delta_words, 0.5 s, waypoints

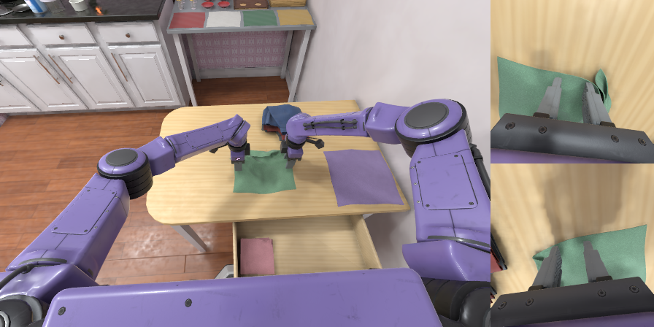R 178 698 448, 0 100 0, 4 0 -100, 36. L -29 698 436, 0 100 0, -5 0 100, 35. Base. Head -3 58. Camera 1523, 0 85 53, 100 0 0

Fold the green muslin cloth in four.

R left 1 down 12 away 5 tipaway 0 L down 11 away 8 tipaway 0
